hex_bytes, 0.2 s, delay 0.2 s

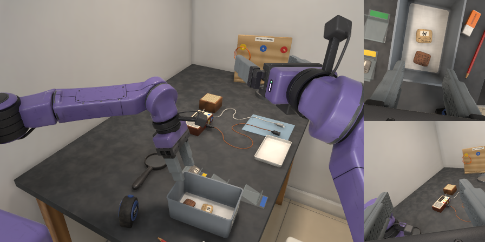R 153 190 498, -20 7 98, 98 8 20, 94. L 3 510 584, 29 95 -14, -42 0 -91, 54. Camera 655, 0 53 85, 100 0 0

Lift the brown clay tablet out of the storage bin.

8008008008008008000007EA80188680080080075A
